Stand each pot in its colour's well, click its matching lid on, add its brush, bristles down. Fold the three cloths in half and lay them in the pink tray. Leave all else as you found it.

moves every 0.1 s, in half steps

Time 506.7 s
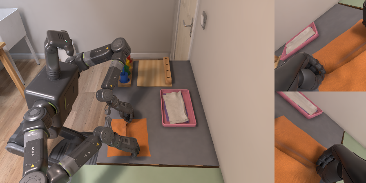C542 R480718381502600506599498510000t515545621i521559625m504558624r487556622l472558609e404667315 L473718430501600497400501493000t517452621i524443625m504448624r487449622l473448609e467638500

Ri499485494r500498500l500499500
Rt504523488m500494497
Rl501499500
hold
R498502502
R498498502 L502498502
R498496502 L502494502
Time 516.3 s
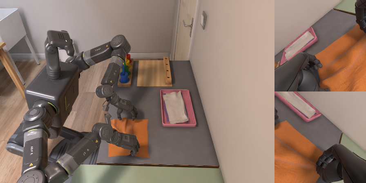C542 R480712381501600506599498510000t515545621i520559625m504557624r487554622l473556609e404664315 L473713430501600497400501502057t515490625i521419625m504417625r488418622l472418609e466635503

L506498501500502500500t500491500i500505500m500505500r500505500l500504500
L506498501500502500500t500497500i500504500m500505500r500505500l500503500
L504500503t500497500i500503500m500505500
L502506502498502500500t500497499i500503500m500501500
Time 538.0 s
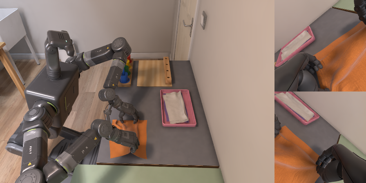C542 R480706381501600506599498510000t515546621i521559625m504557624r487554622l473556609e404662315 L476718428500600497400500502054t514491624i521422625m505421625r488422622l472420610e467638502

Lt501505500i500494500m499488501r500496500l500496500
Lt501505500i500495500m499489501r500496500l500497500
Lt501504500i500496500
Lt501499500i500501500m499496501r500502500l500502500
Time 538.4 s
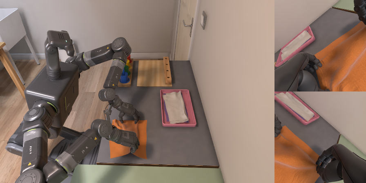C542 R480706381501600506599498510000t515546621i521559625m504557624r487554622l473556609e404662315 L476718428500600497400500502063t515493624i521415625m504415625r488417622l472416609e467638502

L502502502t501490500i500505500m500501501r500504500l500504500
Lt501482499i500509499m500504500r500504500
Lt501476498i500511499m500505500
Lt501482498m500505500r500503500l500502500
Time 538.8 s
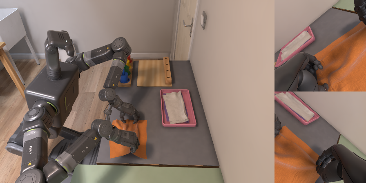C542 R480706381501600506599498510000t515546621i521559625m504557624r487554622l473556609e404662315 L476718428500600497400501502039t516476623i521426625m504418625r488422622l472420610e467638502

Lt500492499m500507500r500505500l500505500
Lt499511502i500496501m500505501r500501500l500500499
Lt499518502i500490501m500499501r500493500l500494500
L495502503l501494500
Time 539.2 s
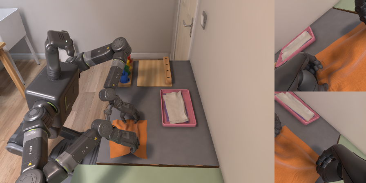C542 R480706381501600506599498510000t515546621i521559625m504557624r487554622l473556609e404662315 L477718428501600497400501502046t515481624i521421625m504419625r488420622l472418609e467638502

Lt500512500m500498500l500496500
Lt500510500l500498500
Lt500508500
Lt500507500m499498500
hold
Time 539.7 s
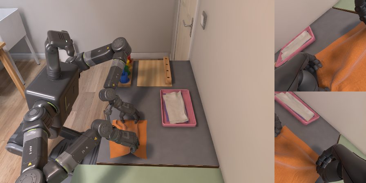C542 R480706381501600506599498510000t515546621i521559625m504557624r487554622l473556609e404662315 L477718428501600497400501502055t515488624i521418625m504418625r488417622l472415609e467638502

hold
Lm500498501
L497500504
L497492504
L497484504t500499500i500502500m500502501r500503500l500502500
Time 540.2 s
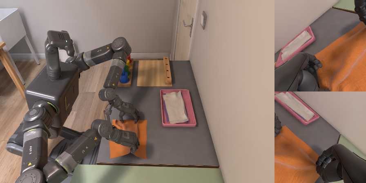C542 R480706381501600506599498510000t515546621i521559625m504557624r487554622l473556609e404662315 L476717429500600497400500502060t515493624i521418625m504416626r488417622l472415609e467638502

L500480502t500493500i500503500m500502500r500506500l500506500
L502482500t501482499i500508499m500505499
L502486500t500498500i500502500m500503499r500502500l500501500
L502486500t500498500i500504500m500505500r500504500l500504500
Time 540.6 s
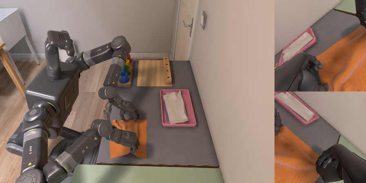C542 R480706381501600506599498510000t515546621i521559625m504557624r487554622l473556609e404662315 L477714428500600497400500502046t515483624i521423625m504421625r488422622l472420609e467636503

L502486500t499499500m500505500
L502486500t500496500i500505500m500505500r500505500
L500486502t500496500i500504500m500505500r500504500l500504500
L500486502t500496500
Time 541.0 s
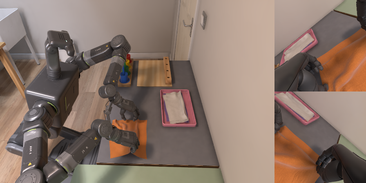C542 R480706381501600506599498510000t515546621i521559625m504557624r487554622l473556609e404662315 L477711428500600497400500502037t515480624i521428625m504428625r488428622l472426609e466635503

Lt500494500i500503500m500501500r500501500
Lt501486497i500507499m500503499
Lt500499500i500501500m500501500
Lt500504500i500498500
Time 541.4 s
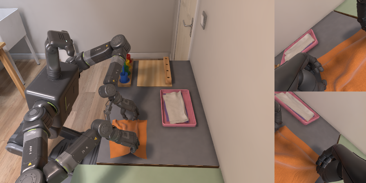C542 R480706381501600506599498510000t515546621i521559625m504557624r487554622l473556609e404662315 L477711428500600497400500502026t515472623i521432625m504430625r488429622l472427609e466635504

Lt499507502
hold
L498500502
L498510502
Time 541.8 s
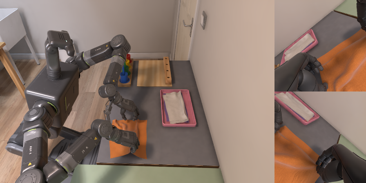C542 R480706381501600506599498510000t515546621i521559625m504557624r487554622l473556609e404662315 L477711428500600497400500502033t515477625i521430625m504430625r488429622l472427609e466635503

L496520501
L494526501
L495524503
L497520504
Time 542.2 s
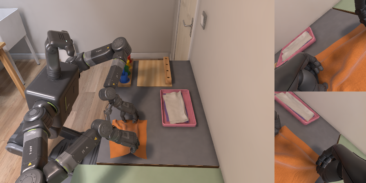C542 R480706381501600506599498510000t515546621i521559625m504557624r487554622l473556609e404662315 L477716428500600497400500502033t515477625i521430625m504430625r488429622l472427609e467638502

L498514502
hold
Lt501498499i500501500m500501500r500501500l500501500
L500504502
Li500502500m500502500r500502500l500502500e499496496
